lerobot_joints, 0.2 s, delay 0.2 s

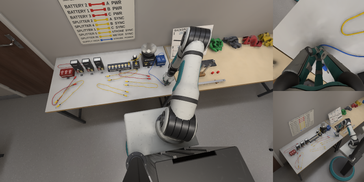R joints 25 64 98 1 18 -25, 513 -206 780, 1 0 -100, 100 -1 1, 0, tips 0 -6 147, 7 -1 150, 6 8 148, -3 8 149, -6 0 150. Torso joints 816. Base. Camera 4 175 1741, 44 -7 -90, -17 -99 0
{"j1.pos": 24.7, "j2.pos": 63.5, "j3.pos": 98.5, "j4.pos": 1.0, "j5.pos": 17.6, "j6.pos": -25.3, "grip.pos": 0, "thumb_x.pos": 0.0, "thumb_y.pos": -6.0, "thumb_z.pos": 147.0, "index_x.pos": 6.7, "index_y.pos": -0.7, "index_z.pos": 150.4, "middle_x.pos": 5.9, "middle_y.pos": 8.1, "middle_z.pos": 147.9, "ring_x.pos": -3.2, "ring_y.pos": 8.1, "ring_z.pos": 148.8, "little_x.pos": -6.2, "little_y.pos": -0.2, "little_z.pos": 150.1, "t1.pos": 815.6, "forward.pos": 0.0, "left.pos": 0.0, "turn_left.pos": 0.0}

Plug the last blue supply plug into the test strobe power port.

{"j1.pos": 25.0, "j2.pos": 62.0, "j3.pos": 100.2, "j4.pos": 0.8, "j5.pos": 17.9, "j6.pos": -25.3, "grip.pos": 9, "thumb_x.pos": 0.0, "thumb_y.pos": 5.9, "thumb_z.pos": 137.6, "index_x.pos": -14.3, "index_y.pos": 4.7, "index_z.pos": 134.4, "middle_x.pos": -6.6, "middle_y.pos": -9.0, "middle_z.pos": 132.4, "ring_x.pos": 6.8, "ring_y.pos": -9.4, "ring_z.pos": 132.3, "little_x.pos": 14.7, "little_y.pos": 4.7, "little_z.pos": 133.7, "t1.pos": 815.4, "forward.pos": 0.1, "left.pos": 0.0, "turn_left.pos": 0.0}
